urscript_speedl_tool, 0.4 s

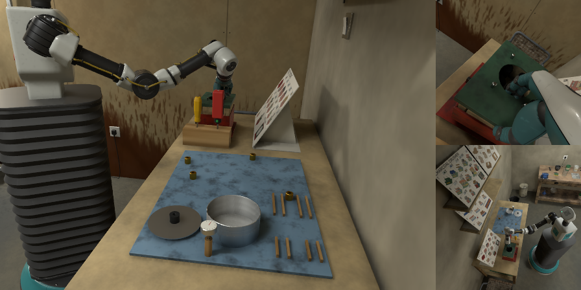R 5 358 1276, -13 99 0, 9 2 100, 46, tips 16 15 124, 24 79 125, 6 73 124, -10 43 56, -22 42 51. Base. Camera 505, 1 40 92, 100 -3 0

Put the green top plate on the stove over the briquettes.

speedl(in_tool([-0.002, 0.001, -0.005, 0.03, -0.01, -0.04]), a=5)
rq_move(172)
set_thumb([0.000, 0.000, 0.000])
set_index([0.000, 0.000, 0.000])
set_middle([0.000, 0.000, 0.000])
set_ring([0.000, 0.000, 0.000])
set_little([0.000, 0.000, 0.000])
set_base([0.000, 0.000, 0.000])
